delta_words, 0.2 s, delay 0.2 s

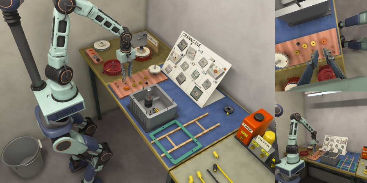R -65 958 1135, 1 100 0, -86 0 -51, 25. Base. Camera 1061, 0 70 72, 100 0 0

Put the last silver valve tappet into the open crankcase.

R left 26 down 31 away 36 tipaway 0
